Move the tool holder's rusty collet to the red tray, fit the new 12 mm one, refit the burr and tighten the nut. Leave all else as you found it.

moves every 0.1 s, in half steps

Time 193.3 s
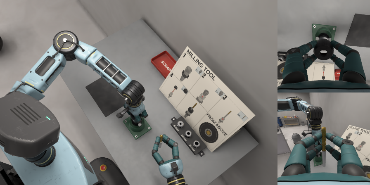C564 R514725310472500596596500528007t519489631i519512631m481512631r481489631e471763224 L489763352500600500437500578031t519524630i519476630m481479630r481521630e427689393

Lt499473488i501542475m501538478r501462479
Lt499471486i501544472m501540475r501461476
Li501543473m501540476r501461477
Ri500488495m500488495 Li501543473m501540476r501461477
Li501543473m501540476r501461477
Li501543473m501540476r501461477
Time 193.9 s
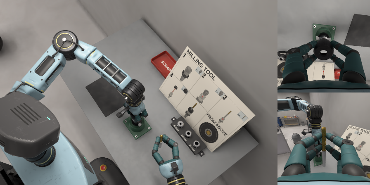C564 R514725310472500596596500528007t519489631i519512631m481512631r481489631e471763224 L489762352500600500437500578031t519523630i519476630m481479630r481521630e427689393

L492496505500512500500i501543473m501540476r501461477
L478496518500530500500i501543473m501540476r501461477
L463496533500554500500i501543473m501540476r501461477
L448496548500576500500i501543473m501540475r501461477
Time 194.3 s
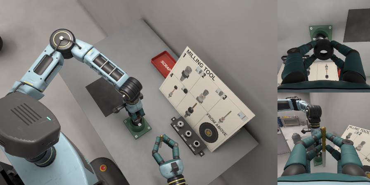C564 R514725310472500596596500528007t519489631i519512631m481512631r481489631e471763224 L486761355500600500453500588031t519523630i519476630m481479630r481521630e424689395

L439496557500590500500
L434496561500598500500i501543473m501540475r501461477
L434500563502600500500i501543473m501540475r501461477
L436506561502602500500i501543473m501540475r501461477
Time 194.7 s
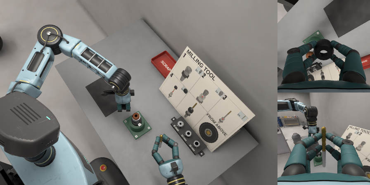C564 R514725310472500596596500528007t519489631i519512631m481512631r481489631e471763224 L476761365500600500507500600031t519523630i519476630m481479630r481521630e411690401

L437520559502602500500i501543473m501540475r501461477
L439534557500602500500i501543472m501540475r501461477
L441550555500600502500i501543472m501540475r501461477
L443562551502600502500i501543472m501540475r501461477e441522509
